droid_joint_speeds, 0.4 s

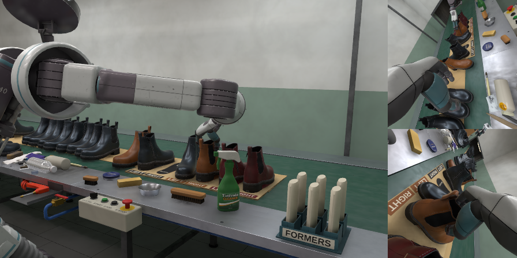R joints 110 53 -92 93 114 -43 -86, 807 -185 900, 48 10 -87, -20 98 1, 41, tips 22 27 153, 30 92 154, 6 87 153. L joints 117 116 -81 128 108 -57 -44, 444 539 1061, 20 17 -96, -67 74 -1, 60, tips 21 -17 153, 30 -98 155, 6 -98 154. Torso joints 423. Base. Camera -403 -1236 1253, 71 68 -16, 69 -72 1

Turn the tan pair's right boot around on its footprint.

[0.00, 0.00, -0.01, 0.00, 0.00, 0.01, -0.01, 0.78, 0.000, 0.000, 0.000, 0.000, 0.000, 0.000, 0.000, 0.000, 0.000, 0.00, 0.00, 0.01, 0.00, 0.00, 0.00, 0.00, 0.49, 0.000, 0.000, 0.000, 0.000, 0.000, 0.000, 0.000, 0.000, 0.000, -0.003, -0.001, 0.000, 0.000]
